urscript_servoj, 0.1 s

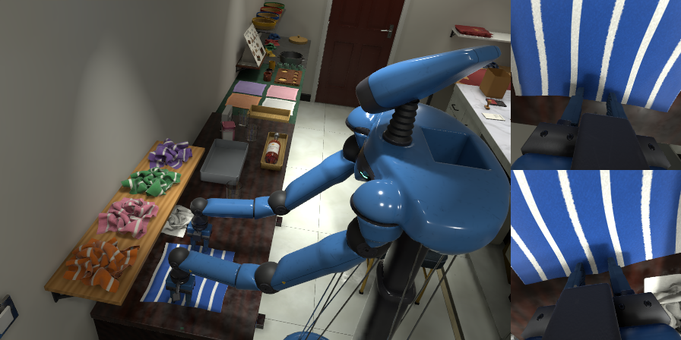R joints -7 37 50 0 -86 -83, 638 -149 14, 1 0 -100, 100 0 1, 44. L joints -9 35 53 0 -88 -81, 629 125 17, 1 0 -100, -100 1 -1, 44. Torso joints 790. Base. Camera 301 979 1247, 9 -82 -57, -98 -16 7
servoj([-0.1180, 0.6394, 0.8676, 0.0013, -1.5001, -1.4528]) # right
rq_move(136) # right
servoj([-0.1651, 0.6134, 0.9236, -0.0036, -1.5318, -1.4125]) # left
rq_move(136) # left
set_torso([0.790])
set_base([0.000, 0.000, 0.0000])

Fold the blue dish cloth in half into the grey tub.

servoj([-0.1167, 0.6408, 0.8528, 0.0015, -1.4878, -1.4538]) # right
servoj([-0.1661, 0.6144, 0.9180, -0.0037, -1.5284, -1.4116]) # left
set_base([0.000, 0.000, 0.0002])
